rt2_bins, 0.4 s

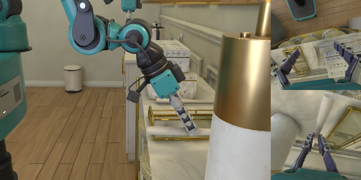R 655 -250 953, 53 0 -85, 0 100 0, 17. L 499 158 1106, 0 0 -100, 0 100 0, 116. Camera 506 -801 1230, 2 95 -32, 100 -2 1

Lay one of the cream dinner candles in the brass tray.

0 166 188 121 128 129 131 228 128 128 128 128 128 128 0
